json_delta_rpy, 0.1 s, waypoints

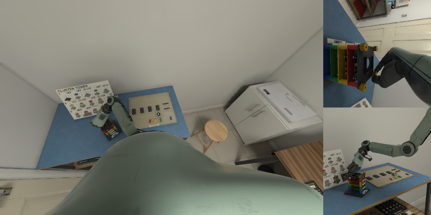R 542 413 155, 31 65 -69, -90 43 0, 2, tips 19 39 148, 22 69 150, 8 52 83, -14 49 74. Base. Camera 98 -13 941, 52 -11 -85, -20 -98 0

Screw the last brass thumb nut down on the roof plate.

{"arm": {"position": {"x": -0.9, "y": -1.5, "z": -0.1}, "rotation": {"roll": 0.0, "pitch": -0.1, "yaw": -15.6}, "grip": 0.00, "thumb": {"thumb_x": 3.8, "thumb_y": 28.6, "thumb_z": -11.5}, "index": {"index_x": 5.1, "index_y": -28.3, "index_z": -12.1}, "middle": {"middle_x": 0.1, "middle_y": 0.0, "middle_z": -5.8}, "ring": {"ring_x": 0.0, "ring_y": 1.3, "ring_z": -4.4}}, "base": {"forward": 0.1, "left": 0.0, "turn_left": 0.0}}
